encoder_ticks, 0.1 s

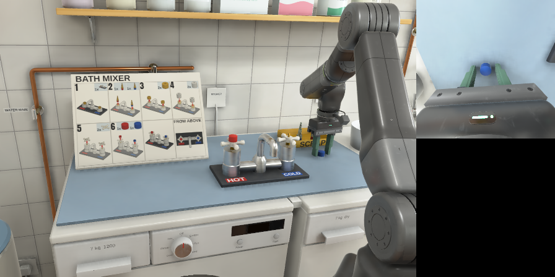R joints 53 50 66 0 64 -20, 372 -520 24, 0 0 -100, 54 84 0, 44. Torso joints 410. Base. Camera 71 589 471, 54 -76 -36, -81 -59 3
2649,2622,2796,2046,2773,1816,44,410,0,0,2048

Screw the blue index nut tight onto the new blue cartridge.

2649,2623,2795,2046,2775,1816,4,410,0,0,2048
